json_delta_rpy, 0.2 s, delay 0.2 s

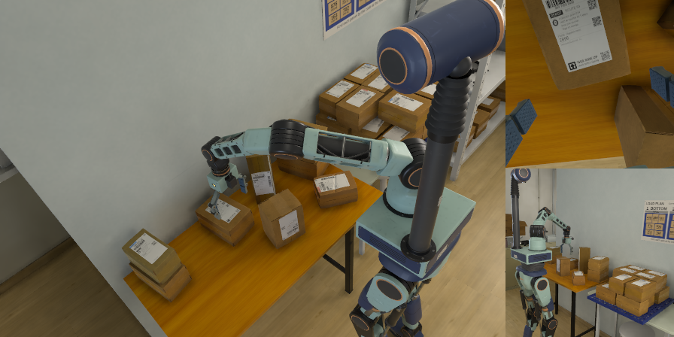R 564 293 921, 0 0 -100, 12 -99 0, 138. Base. Camera -332 771 2027, 60 -41 -68, -67 -72 -16

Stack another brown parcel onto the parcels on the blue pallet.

{"arm": {"position": {"x": 8.2, "y": 0.2, "z": -5.4}, "rotation": {"roll": 0.5, "pitch": 0.0, "yaw": 0.0}}}
